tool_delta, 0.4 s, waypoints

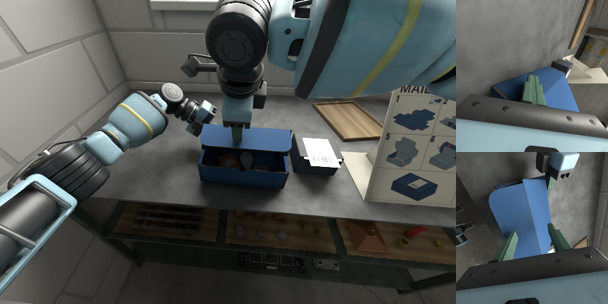R 24 232 330, 5 92 40, 11 -40 91, 62. L -9 381 474, 81 58 -9, 58 -81 -7, 0. Base. Head 6 44. Camera 428, 0 70 71, 100 0 0

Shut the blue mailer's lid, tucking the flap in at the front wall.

R500487532 L500500500 B500500500
